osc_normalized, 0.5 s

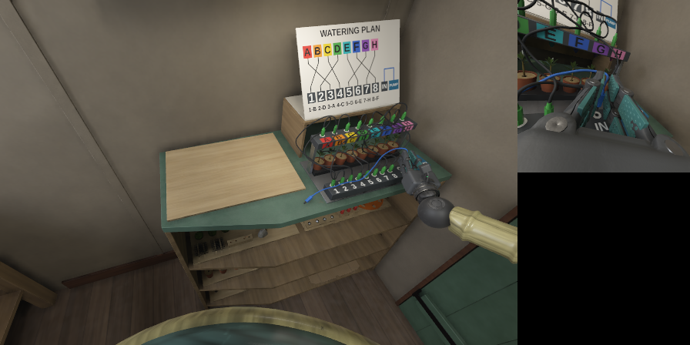R 836 -373 976, 100 10 0, 10 -100 0, 10. Base. Camera 131 15 1509, 70 14 -70, 20 -98 0

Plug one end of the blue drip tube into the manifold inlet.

[0.015, -0.025, -0.100, 0.004, -0.013, 0.014, 1.00, 0.000, 0.000, 0.000]
